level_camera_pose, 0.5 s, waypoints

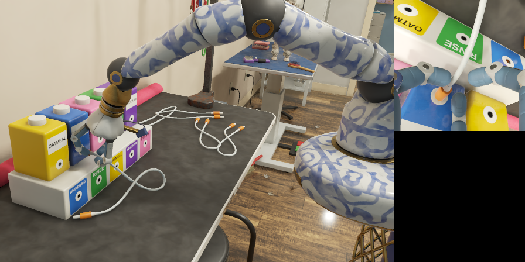R -233 469 861, -33 93 14, -41 -1 -91, 24, tips 0 -19 133, 17 10 132, -19 11 133. Base. Camera 582, 3 40 92, 100 -7 0
R442617465467593514459499409024t500500500i500500500m500500500 B500500500

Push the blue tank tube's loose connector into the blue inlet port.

R453608459473596500493498400030t500496500i503502500m499501500
